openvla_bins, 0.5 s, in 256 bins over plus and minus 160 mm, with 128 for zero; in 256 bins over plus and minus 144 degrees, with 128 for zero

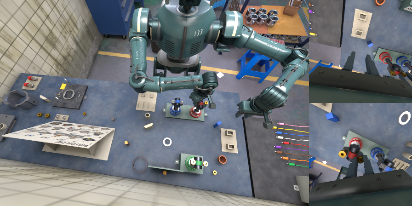R 234 -5 761, 3 42 91, -87 47 -18, 19. L 432 62 683, 5 40 91, -99 -10 10, 32. Base. Camera 1697, -4 -41 -91

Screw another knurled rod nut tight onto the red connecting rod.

128 128 128 128 132 137 0 128 128 128 128 128 128 73 128 128 128
